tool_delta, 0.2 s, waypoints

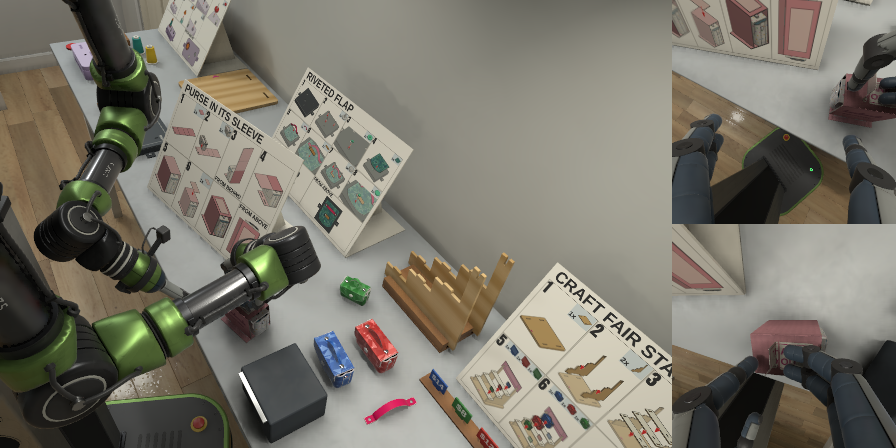R -106 779 602, -16 98 13, 76 20 -61, 27, tips 0 -37 146, 12 8 144, -12 6 144. L -251 754 608, 20 84 50, 82 13 -55, 126, tips 0 75 146, 12 -74 147, -12 -74 147. Base. Camera 1725, 6 69 73, 100 -9 0

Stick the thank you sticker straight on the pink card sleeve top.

R500501503499499499501t500500500i500500500m500500500 L500500500t500500500i500501500m500500500 B500500500
